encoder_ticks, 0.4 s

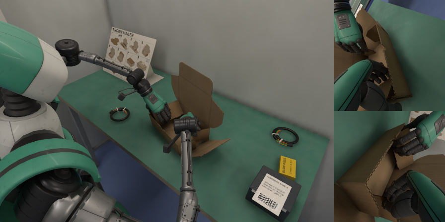R joints 56 46 -49 114 55 -58 -44, 561 -95 59, 60 -11 -79, 10 99 -7, 0, tips 17 38 124, 21 54 125, 4 49 124, -10 37 115, -28 50 109. L joints 111 51 -109 112 94 -43 -29, 498 89 47, 22 13 -97, -14 99 10, 59, tips 15 -9 124, 21 -84 125, 4 -84 125, -13 -85 122, -27 -86 109. Torso joints 186. Base. Camera 150 -533 668, 42 65 -63, 82 -57 -5
2684,2575,1485,3342,2678,1391,1548,0,17,38,124,21,54,125,4,49,124,-10,37,115,-28,50,109,3306,2627,808,3319,3113,1555,1721,59,15,-9,124,21,-84,125,4,-84,125,-13,-85,122,-27,-86,109,186,0,0,2048

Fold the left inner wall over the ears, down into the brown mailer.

2681,2573,1481,3331,2687,1392,1543,0,17,51,119,20,47,122,5,46,123,-12,47,122,-27,50,109,3283,2632,834,3283,3201,1540,1623,53,15,-14,124,22,-84,125,4,-79,125,-13,-80,122,-27,-82,109,186,0,0,2048
